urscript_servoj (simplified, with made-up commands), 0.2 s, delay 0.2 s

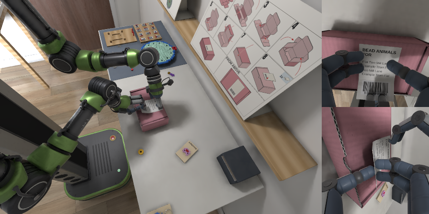R joints -45 -16 114 -8 -89 43, 408 -22 89, 79 3 -62, 62 2 79, 0, tips 0 -8 130, 12 7 130, -12 7 130. L joints -23 7 95 34 -84 116, 479 -11 84, 2 2 -100, 2 -100 -2, 35, tips 0 27 129, 12 -26 130, -12 -26 131. Torso joints 682. Base. Camera 346 -415 723, 20 49 -85, 95 -32 3
right: servoj([-0.7877, -0.2844, 1.9947, -0.1402, -1.5565, 0.7474])
right: rq_move(255)
right: set_thumb([0.000, -0.008, 0.130])
right: set_index([0.012, 0.007, 0.130])
right: set_middle([-0.012, 0.007, 0.130])
left: servoj([-0.4032, 0.1166, 1.6643, 0.5988, -1.4629, 2.0198])
left: rq_move(183)
left: set_thumb([0.000, 0.027, 0.129])
left: set_index([0.012, -0.026, 0.130])
left: set_middle([-0.012, -0.026, 0.131])
set_torso([0.682])
set_base([0.000, 0.000, 0.0000])

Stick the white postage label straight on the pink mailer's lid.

right: servoj([-0.7858, -0.2840, 1.9937, -0.1396, -1.5562, 0.7454])
right: set_thumb([0.000, -0.008, 0.129])
right: set_middle([-0.012, 0.007, 0.131])
left: servoj([-0.4157, 0.1177, 1.5978, 0.5994, -1.3989, 1.9961])
left: set_middle([-0.012, -0.025, 0.131])
